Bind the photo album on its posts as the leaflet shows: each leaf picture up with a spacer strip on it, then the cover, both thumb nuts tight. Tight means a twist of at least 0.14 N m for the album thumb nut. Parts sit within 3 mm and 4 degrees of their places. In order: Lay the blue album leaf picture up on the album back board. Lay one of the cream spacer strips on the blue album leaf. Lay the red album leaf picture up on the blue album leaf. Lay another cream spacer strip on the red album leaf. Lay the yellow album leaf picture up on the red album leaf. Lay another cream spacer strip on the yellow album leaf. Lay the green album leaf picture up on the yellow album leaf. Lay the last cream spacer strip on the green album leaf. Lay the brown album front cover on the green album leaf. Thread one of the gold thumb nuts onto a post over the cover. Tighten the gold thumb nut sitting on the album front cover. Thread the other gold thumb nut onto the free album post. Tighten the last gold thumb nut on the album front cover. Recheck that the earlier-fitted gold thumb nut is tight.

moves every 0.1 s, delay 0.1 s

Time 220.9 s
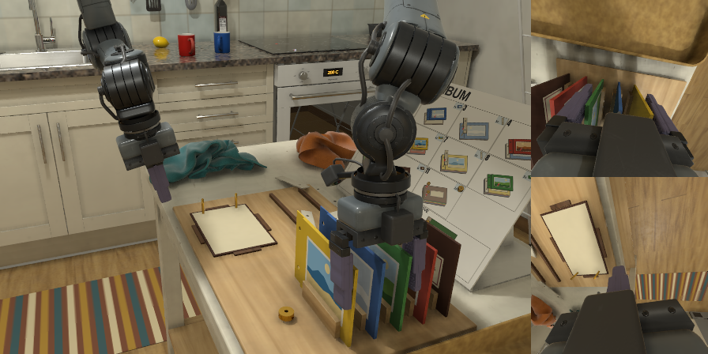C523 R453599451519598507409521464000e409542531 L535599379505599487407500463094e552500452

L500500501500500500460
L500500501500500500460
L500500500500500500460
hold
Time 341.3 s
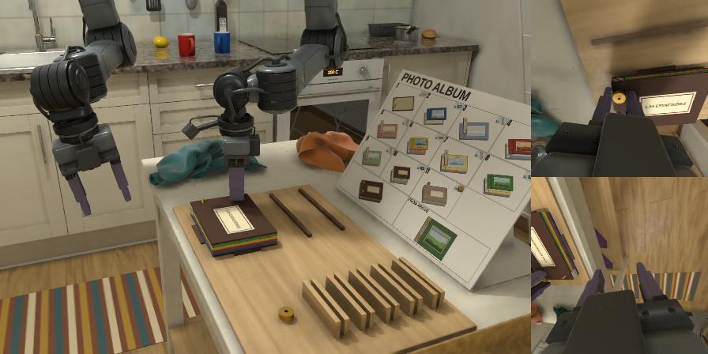C523 R429598441519598508409521463060e412543527 L484608472500600500506500400029e531543534

L500500500500484500500
L500500500500467500500
L500501501500456500500
L500500500500448500500e508496514
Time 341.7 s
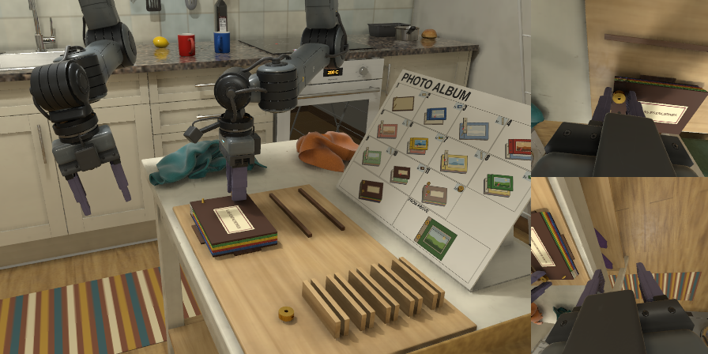C523 R429598441519598508409521463060e412543527 L484608473500600500547500412029e533542536

L500499499500445500500
L499500500500444500500
L499500500499444499500
L501500500499444499500
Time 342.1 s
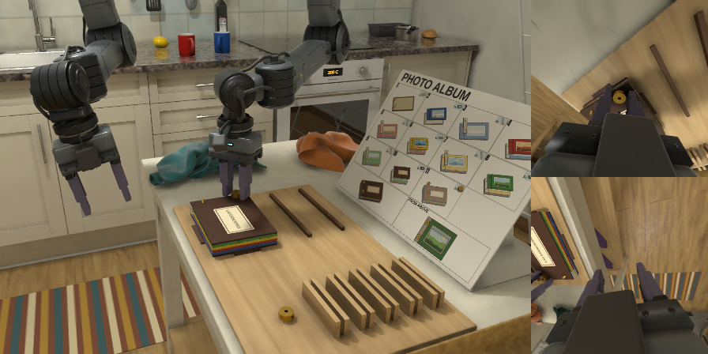C523 R429598441519598508409521463060e412542527 L484608472500600501595500468029e534541541

L501499500500444500500
L500500500500444501500
L499500500500445500500
L500500500500445499500
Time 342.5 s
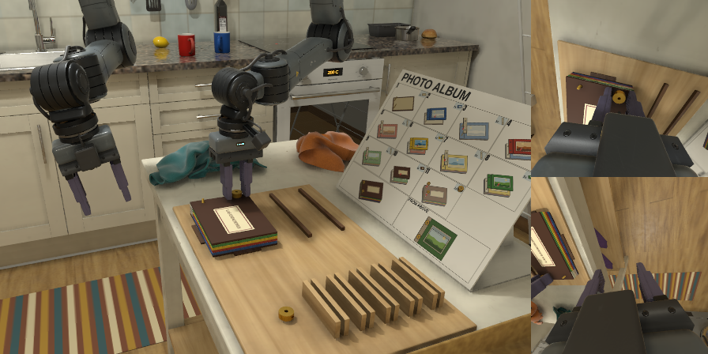C523 R429598441519598508409521463060e412543527 L484608472500600501580500560029e536540544

L500500500499444500500
L500500500499444500500
L500500500500444500500
L500500499500444500500
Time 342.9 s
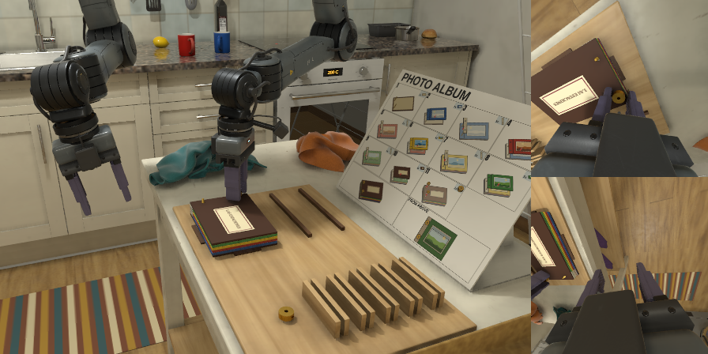C523 R429598441519598508409521463060e412543527 L484608472500600500506500600029e538539544

L500500499500444500500
L500500500500444500500
L500500500500444500500
L500500500501445500500
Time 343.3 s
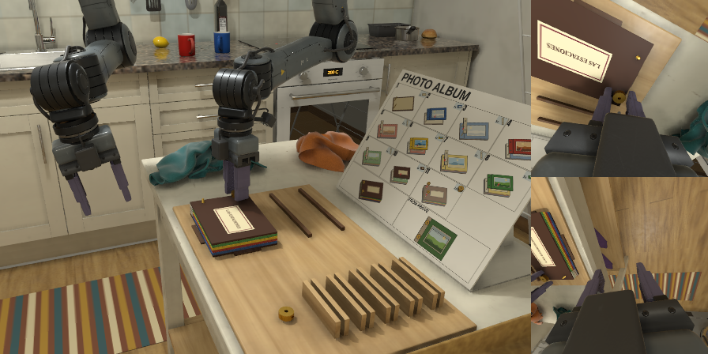C523 R429598441519598508409521463060e412543527 L484608472499600500436500577029e538540543

L499500500501444500500e494504489
L499500500500444499500
L500500500500444499500
L501500500500444500500
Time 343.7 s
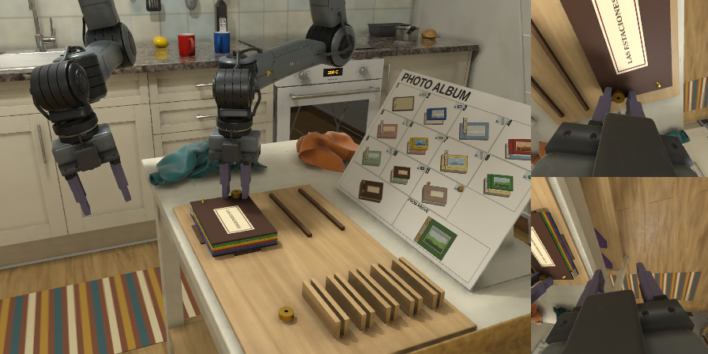C523 R429598441519598508409521463060e412543527 L484608472500600500400500491029e536541538

L500500500500444500500
L500500500500445500500
L500500499500445500500e495501495
L500501501501444500500e500500498
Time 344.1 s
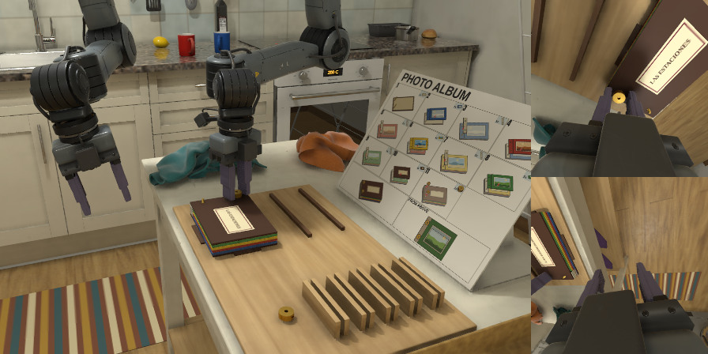C523 R429598441519598508409521463060e412543527 L484608472499600500442499418029e532542536

L501501501501444500500e501499499
L500500500500444500500e501499500
L500500499500444500500e501499500
L500500500500444500500e501499500
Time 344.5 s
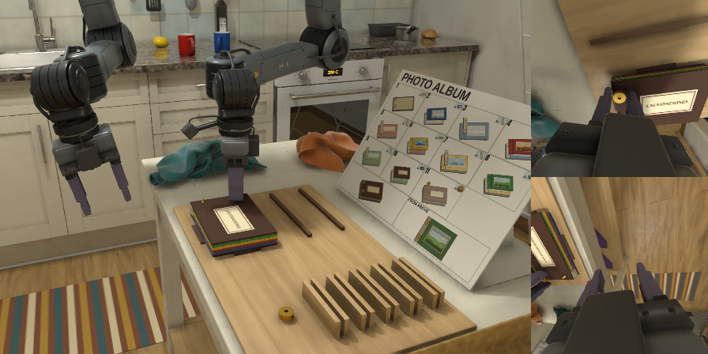C523 R429598441519598508409521463060e412543527 L484608472500600500513500401029e532542536

L500500500500443500500e500499499
L500500500500443500500e500499500
L500500500500444500500e499500499
L500500500500445500500e498500498
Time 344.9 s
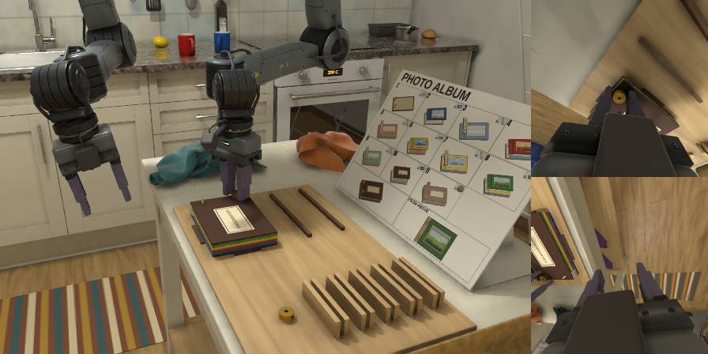C523 R429598441519598508409521463060e412543527 L484608472500600500589500455029e532543536

L499500500500452500500
L500500500500462500471e498500497
L500500499500479500500
L501500500500493500500
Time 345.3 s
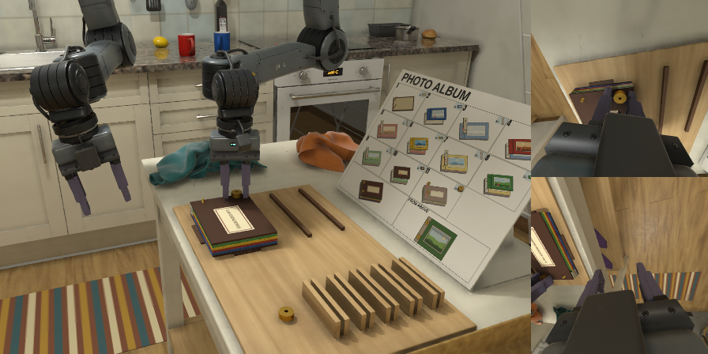C523 R429598441519598508409521463060e412543527 L484608472500600500600500510029e531543535

hold
hold
hold
hold
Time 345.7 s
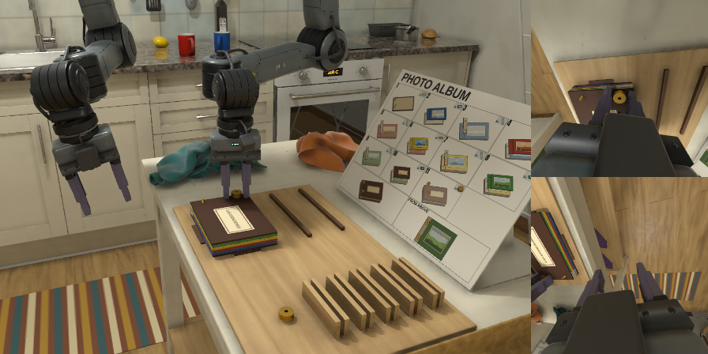C523 R429598441519598508409521463060e412543527 L484608472500600500599500511024e531543535

hold
hold
hold
L500500500500516500500
L500500500500533500500
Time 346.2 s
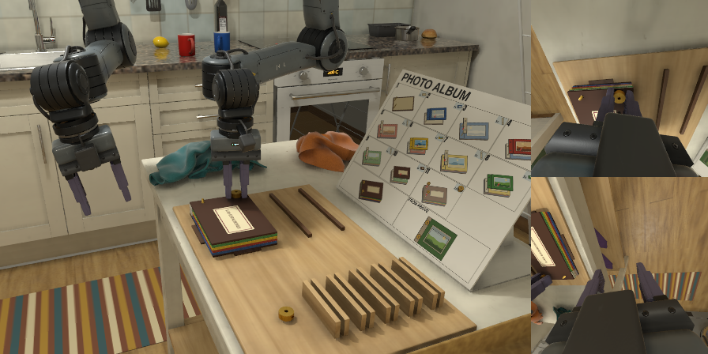C523 R429598441519598508409521463060e412543527 L484608472500600500600500501021e531543536

L500500500500545500500
L500500500500553500500
L500500500500556500500
L500500500500557500500
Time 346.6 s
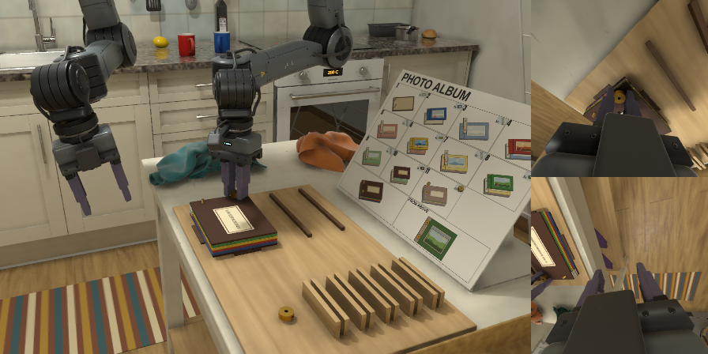C523 R429598441519598508409521463060e412543527 L484608472500600500573500431021e535542538

L500500500500557500500
L500500500500557500500
L500500500500557500500
L500500500500556500500
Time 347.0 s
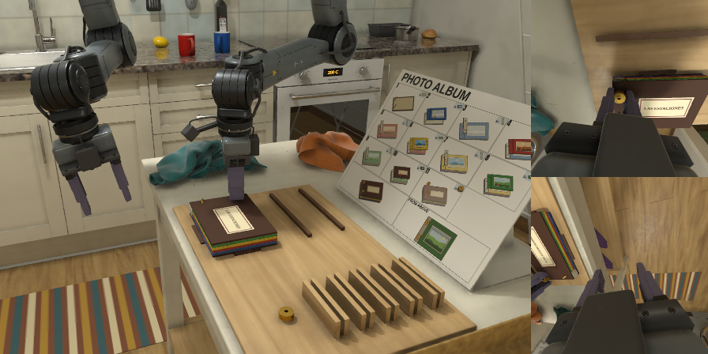C523 R429598441519598508409521463060e412543527 L484608472500600500493500400021e538540541

L500500500500556500500
L500500500500557500500
L500500500500557500500
L500500500500556500500
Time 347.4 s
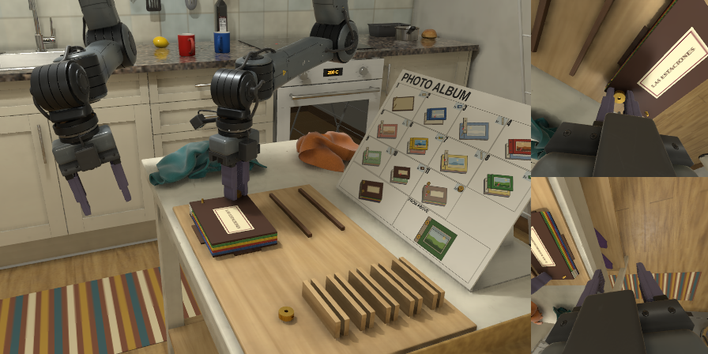C523 R429598441519598508409521463060e412543527 L484608472500600500426500433021e538540543

L500500500500556500500
L500500500500557500500
L500500500500557500500
L500500500500556500500
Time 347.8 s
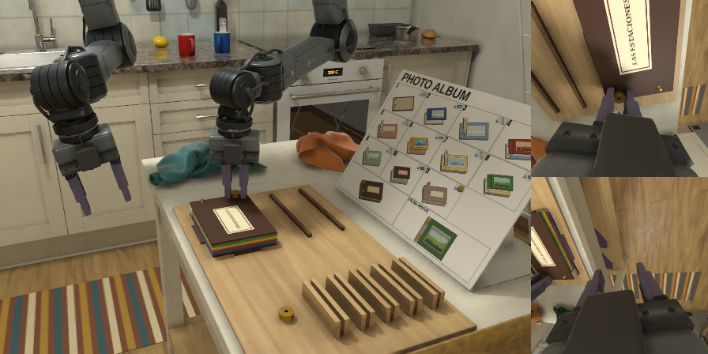C523 R429598441519598508409521463060e412543527 L484608472500600500403500524021e538540543

L501500500500557500500
L501500500500557500500e491503494
L500500500500557500500
L500500499500556500500
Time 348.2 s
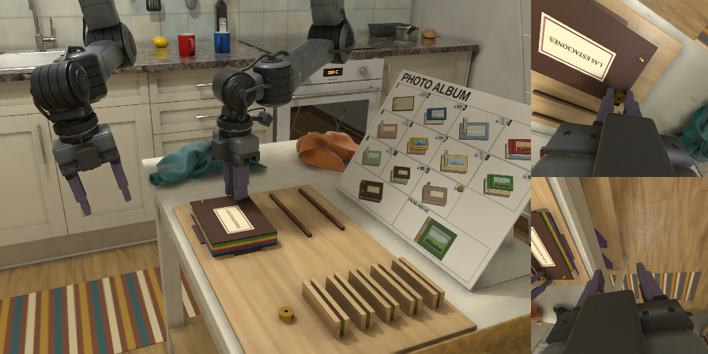C523 R429598441519598508409521463060e412543527 L484608472500600500457500590021e536541541

L500500499500556500500
L500500499500557500500
L499500499500557500500
L499500499500557500500e496501493
